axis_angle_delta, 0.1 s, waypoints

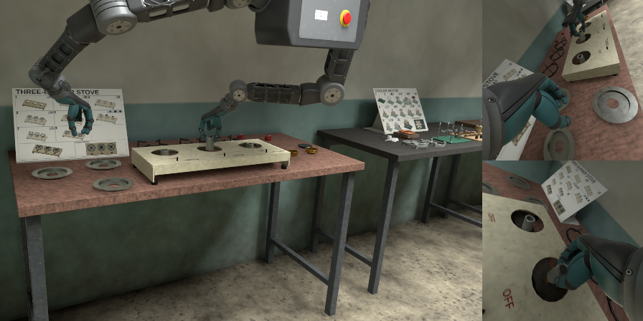R 425 43 116, 0 -1 -100, 86 51 0, 24, tips 15 26 124, 24 65 125, 6 66 125, -10 43 55. L 464 537 177, -1 0 -100, -42 91 0, 27, tips 15 -26 125, 24 -68 125, 6 -68 125, -10 -40 66. Base. Camera -907 965 490, 74 -61 -27, -62 -78 6

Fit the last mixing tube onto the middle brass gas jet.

right position: 0.0 0.0 -3.0; rotation: -0.89 -0.45 0.02 0.1; gripper: 0.9; thumb: 0.1 1.7 -0.4; index: -0.1 -0.8 -0.2; middle: 0.0 -0.9 -0.3; ring: 0.0 0.0 0.0
left position: 0.0 0.0 0.0; gripper: 2.7; thumb: 0.0 0.0 0.0; index: 0.0 -0.1 0.0; middle: 0.0 0.1 0.0; ring: 0.0 0.0 0.0
base: 0.0 0.0 0.0
